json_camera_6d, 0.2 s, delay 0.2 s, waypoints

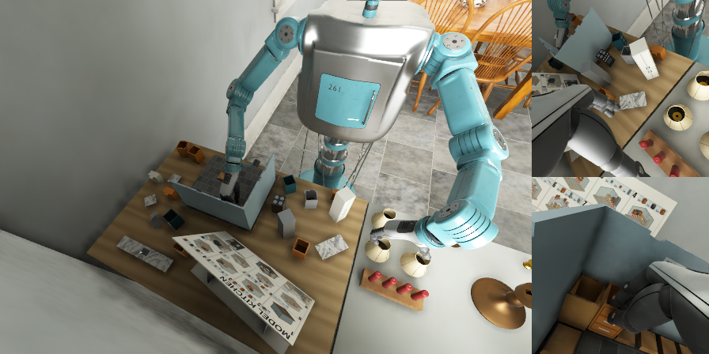R -119 104 937, 20 74 65, -56 63 -54, 0, tips 14 40 124, 24 52 126, 6 55 125. L 357 184 630, 35 68 65, 75 21 -62, 96, tips 15 12 123, 21 -106 124, 4 -106 125. Base. Camera 917, -6 -56 -82
{"right": {"position": [-0.119, 0.104, 0.937], "rotation": [0.802, 0.254, -0.541, -0.562, 0.627, -0.539], "gripper": 0.000, "thumb": [0.014, 0.040, 0.124], "index": [0.024, 0.052, 0.126], "middle": [0.006, 0.055, 0.125]}, "left": {"position": [0.357, 0.184, 0.630], "rotation": [0.556, -0.706, 0.438, 0.755, 0.209, -0.622], "gripper": 0.096, "thumb": [0.015, 0.012, 0.123], "index": [0.021, -0.106, 0.124], "middle": [0.004, -0.106, 0.125]}, "base": [0.000, 0.000, 0.000]}

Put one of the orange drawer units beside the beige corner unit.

{"right": {"position": [-0.119, 0.109, 0.944], "rotation": [0.802, 0.253, -0.540, -0.562, 0.627, -0.540], "gripper": 0.000, "thumb": [0.017, 0.055, 0.119], "index": [0.022, 0.044, 0.123], "middle": [0.006, 0.049, 0.122]}, "left": {"position": [0.357, 0.185, 0.629], "rotation": [0.556, -0.706, 0.438, 0.755, 0.209, -0.622], "gripper": 0.096, "thumb": [0.015, 0.012, 0.123], "index": [0.021, -0.106, 0.124], "middle": [0.004, -0.106, 0.125]}, "base": [0.000, -0.001, 0.000]}
